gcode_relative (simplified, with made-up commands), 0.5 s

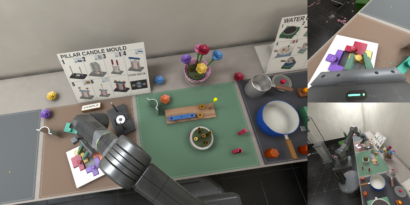R 426 544 843, -45 57 -69, 78 62 0, 27. Base. Camera 276 182 1775, 36 -1 -93, -14 -99 -4

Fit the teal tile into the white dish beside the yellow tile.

G91 G1 X6.8 Y5.9 Z35.1 A0.3 B0.3 C-7.1 S36.7
